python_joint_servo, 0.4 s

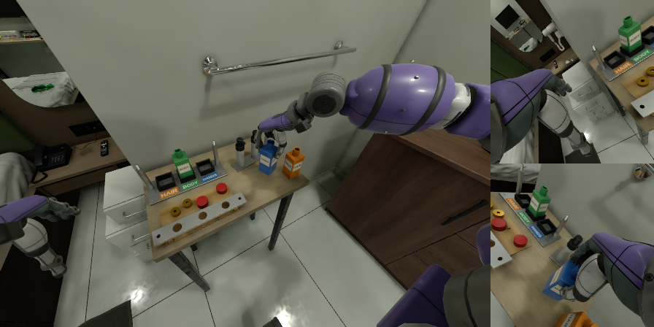R joints 123 82 -93 121 -104 52 -159, 488 -287 125, 0 0 -100, 93 37 0, 39, tips 15 18 124, 24 72 126, 7 72 125, -10 40 62. L joints 122 69 -88 140 55 -80 75, 448 197 141, 0 0 -100, -100 -1 0, 96, tips 15 12 123, 21 -106 124, 4 -106 125, -13 -107 122. Torso joints 329. Base. Head -29 45. Camera 184 -39 452, 62 -34 -70, -48 -88 0
right.servo_j([2.154, 1.432, -1.626, 2.109, -1.815, 0.916, -2.768])
right.gripper.move(0.039)
right.move_thumb(0.015, 0.018, 0.124)
right.move_index(0.024, 0.072, 0.126)
right.move_middle(0.007, 0.072, 0.125)
right.move_ring(-0.010, 0.040, 0.062)
left.servo_j([2.126, 1.205, -1.539, 2.446, 0.952, -1.393, 1.302])
left.gripper.move(0.096)
left.move_thumb(0.015, 0.012, 0.123)
left.move_index(0.021, -0.106, 0.124)
left.move_middle(0.004, -0.106, 0.125)
left.move_ring(-0.013, -0.107, 0.122)
torso.move(0.329)
base.move(0.000, 0.000, 0.000)
head.move(-0.499, 0.781)

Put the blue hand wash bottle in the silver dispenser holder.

right.servo_j([2.218, 1.151, -1.653, 2.190, -2.063, 1.112, -2.213])
right.gripper.move(0.024)
right.move_thumb(0.016, 0.033, 0.121)
right.move_index(0.023, 0.064, 0.124)
right.move_middle(0.006, 0.064, 0.123)
right.move_ring(-0.010, 0.041, 0.058)
left.servo_j([2.131, 1.206, -1.535, 2.446, 0.959, -1.395, 1.300])
torso.move(0.327)
